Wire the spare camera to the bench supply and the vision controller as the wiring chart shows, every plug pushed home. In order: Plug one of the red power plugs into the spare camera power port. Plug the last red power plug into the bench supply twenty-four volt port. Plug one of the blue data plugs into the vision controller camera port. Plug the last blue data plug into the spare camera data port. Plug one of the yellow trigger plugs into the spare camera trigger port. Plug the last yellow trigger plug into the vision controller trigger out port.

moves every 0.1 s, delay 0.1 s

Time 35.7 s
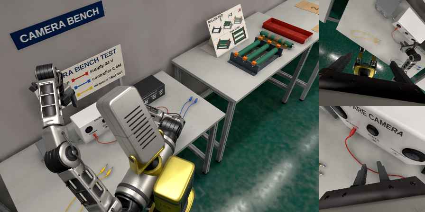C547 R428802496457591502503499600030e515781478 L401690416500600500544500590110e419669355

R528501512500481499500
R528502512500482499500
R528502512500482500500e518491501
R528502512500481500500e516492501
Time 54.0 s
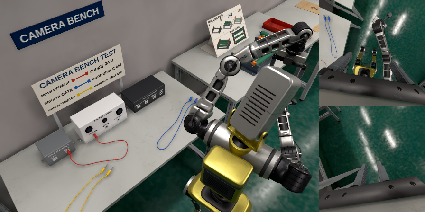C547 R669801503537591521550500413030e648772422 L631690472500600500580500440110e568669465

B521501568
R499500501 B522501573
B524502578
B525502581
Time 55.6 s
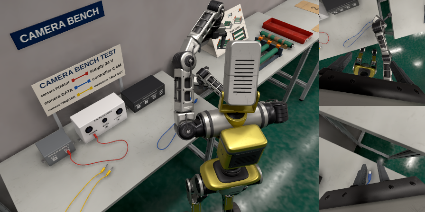C547 R560801574509591541598499480030e608772504 L558690525500600500598500520110e522669473

R501500500 B510500530
L501500500 B507500521
R501500500 B504500512
Re504499503 L501500500
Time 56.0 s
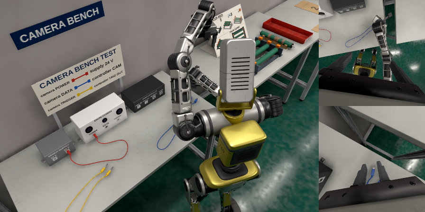C547 R547801576505591542599500488030e599772511 L548690527500600500596500529110e516669472

hold
R501499501
hold
hold
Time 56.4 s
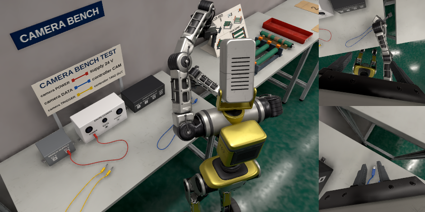C547 R548801576505591542599500488030e600772511 L549690527500600500596500529110e517669472

hold
R500503500499503500500
R501506499497506501500
R501509498496510501500
R501511498495512502500
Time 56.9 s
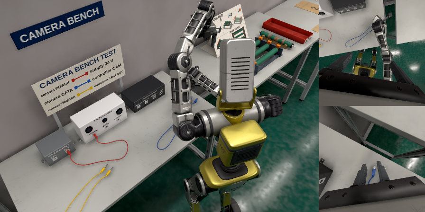C547 R548802576506592540599500484030e599771511 L549690527500600500596500529110e517669472

R501513498494514502500
R502513499494515502500
R501513499494514502500
R501512498495512501500
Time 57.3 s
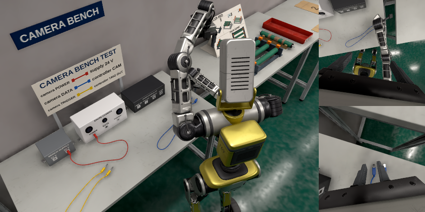C547 R548807575511595530593501464030e595769511 L549690527500600500596500529110e517669472

R501509498496509501500
R500505499497506501500
hold
R500500500500501500500
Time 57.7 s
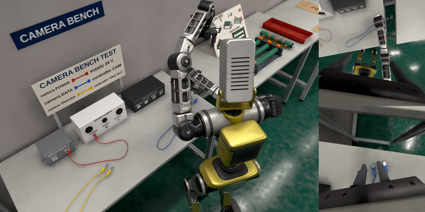C547 R549811574513597523587500452030e593766511 L549690527500600500596500529110e517669472

hold
hold
R500509500
R500517500
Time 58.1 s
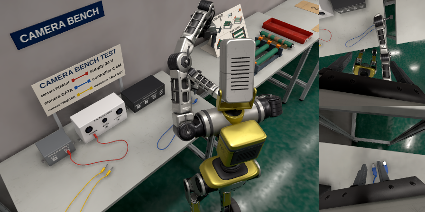C547 R549811574513597523587500451030e592766511 L549690527500600500596500529110e517669472

R500519499
R500517499
R500515499
R500512500
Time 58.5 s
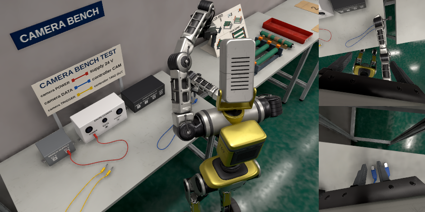C547 R549819574513597522587500451030e592768510 L549690527500600500596500529110e517669472

R500507500
R500503500
hold
hold
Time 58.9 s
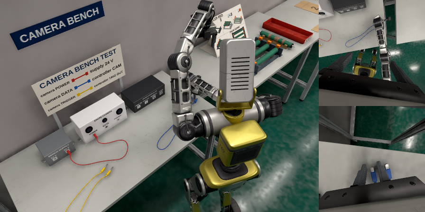C547 R549822574513597523587500451030e592768510 L549690527500600500596500529110e517669472

R500500500500500500470
hold
hold
hold
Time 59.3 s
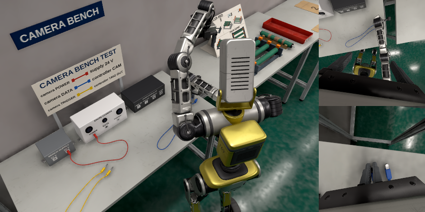C547 R549822574513597523587500451007e592768510 L549690527500600500596500529110e517669472

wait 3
L502502501500499499500
L505505503500499497500
L509508506500498494500
L513510508500496491500
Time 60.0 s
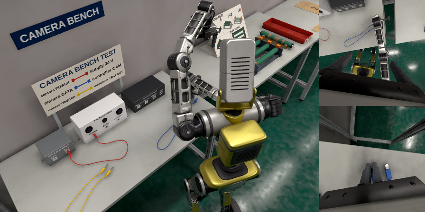C547 R549822574513597523587500451007e592768510 L550691527503600500595497530110e516670472

L518513508499494488500
L522514508498493486500
L526515509497491483500
L530514509496489480500
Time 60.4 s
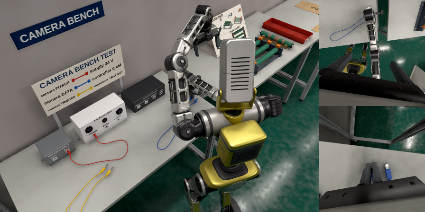C547 R549822574513597523587500451007e592768510 L560698531524597498589478541110e512673476

L534512507493487478500
L537509506490485475500
L539504505487483473500
L538498504483481471500e479522512
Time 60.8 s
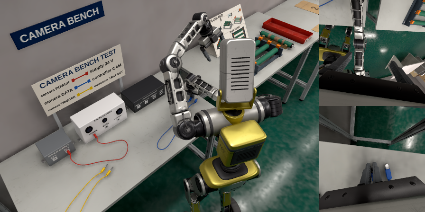C547 R549822574513597523587500451007e592768510 L574701533553585494570461560110e507678480

L536492503478479469500e477526513
L533486503472478468500e477527511
L527480504467478467500e478528510
L520475507463479467500e478530508
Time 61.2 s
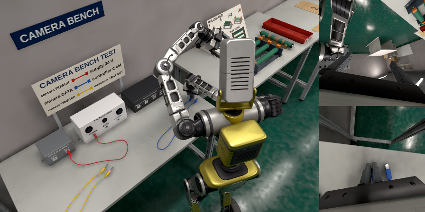C547 R549822574513597523587500451007e592768510 L589697534585551490530468590110e499688485

L512472511458479466500e478532507
L502471515453480466500e477534505
L492473519450483466500e477536503
L483477523447485465500e479538502
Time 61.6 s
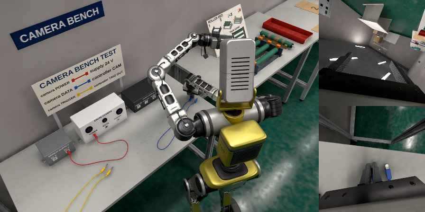C547 R549822574513597523587500451007e592768510 L593686539600503501498527596110e490701488

L475485527445487465500e479537498
L467494529443490465500e481536496
L462504529443492465500e481537493
L459516528443493465500
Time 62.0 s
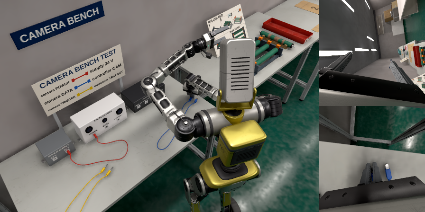C547 R549822574513597523587500451007e592768510 L582681551590470532515589543110e481716488

L459527525444493465500
L459537520445493465500e486537488
L461546514446494466500e486533485
L464552507449493467500e488530484
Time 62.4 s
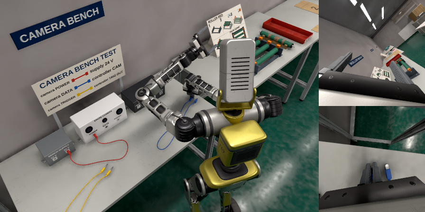C547 R549822574513597522587500451007e592768510 L565693561570474567557576470110e474731484

L468558499451492469500e489529483
L471560492453491471500
L474560485455491473500
L478559478458490476500
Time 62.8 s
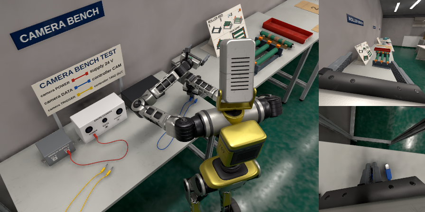C547 R549822574513597523587500451007e592768510 L551718560556505583582511444110e468744476

L481557473461489479500
L483553469463488482500e494517482
L485549467466488485500e496516483
L487544466470489488500e497514484
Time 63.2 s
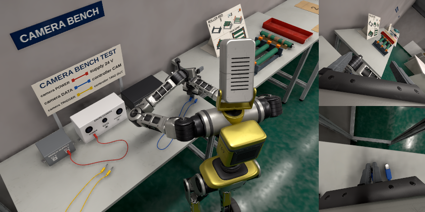C547 R549822574513597522587500451007e592768510 L541744546547542578585456472110e464754466

L488539466473489490500e496511485
L490534467476490492500e496509486
L491529469479491495500e497507488
L492523473482492496500e498505490
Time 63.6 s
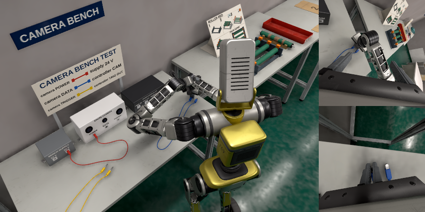C547 R549822574513597523587500451007e592768510 L537758534543561567582442501110e462758461

L493518477485493497500e498504492
L494514482489494498500e499503494
L497511486492496499500e499502496
L498506492495498500500e500501498
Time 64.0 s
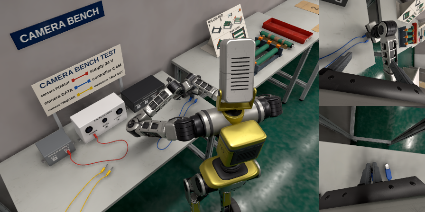C547 R549822574513597523587500451007e592768510 L533766524538573557579442522110e461760456

L499502496
hold
hold
R500488500 L500500501500500500460
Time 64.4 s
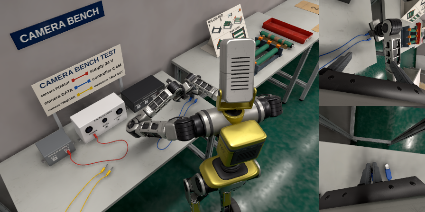C547 R549822574513597523587500451007e592768510 L533766523538574555579443523110e461760456

R499477499500499502500 L500500501500500500460
R498474495500495507500 L500500500500500500460
R498477490500492511500 L500500500500500500460
R498480488501490513500
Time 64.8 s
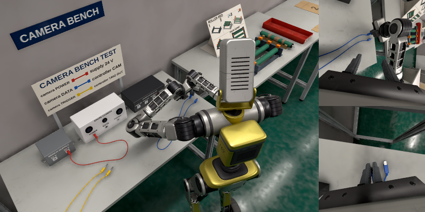C547 R548813572505597524589506455007e594770510 L533766523538574555579443523044e461760456

R497484488501489514500
R496486487501489514500
R496486487500490514500
R497487487500490514500e517514493
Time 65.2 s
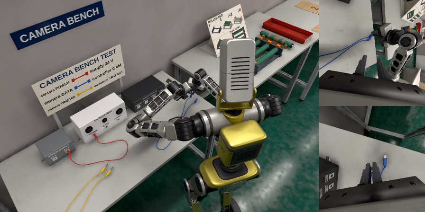C547 R546805566478594525592528471007e604781504 L533766523538574555579443523029e461760456

R497487487501489514500
R497487487501489514500
R497488486501489514500
R497488487501489514500
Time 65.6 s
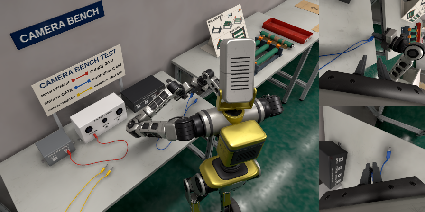C547 R545800561458588522588545485007e609785501 L533766523538574555579443523029e461760456

R497488487501489515500 L501501501
R497488486500489515500 L503506505
R498489485500489514500 L507513510
R498490486501490514500 L511522517
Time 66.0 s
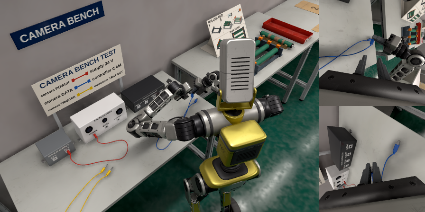C547 R543795555437576515577563500007e613790497 L534768524538574555579443523029e461761456

R498490486501490514500 L513528522
R498491486501490514500 L514529523
R498491487501490512500 L513528521
R499494491500492509500 L510522516
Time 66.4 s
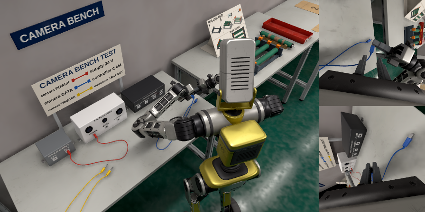C547 R542791550422562507562577512007e616793492 L540779533538574555579443523029e467767460

R499496494500495506500 L507514511
R500499497500498503500 L503507506
L501502502500499500500
L500500500
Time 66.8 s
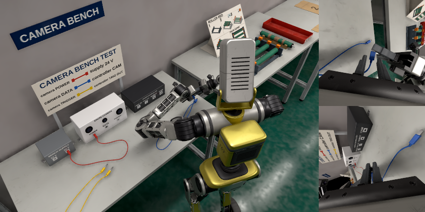C547 R542789547417556502555582516007e617794490 L543785537538574555579443524029e471770462

R500500500
L500501501
L503505505500501500500
L506510509
L507511510
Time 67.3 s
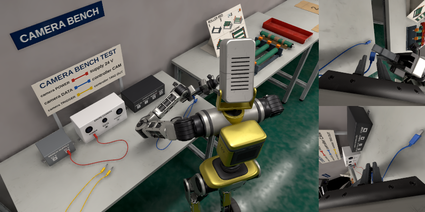C547 R542789547417556502555582516007e617794490 L544786539538574555579443523029e473771464

L505510509
L503506505
hold
hold
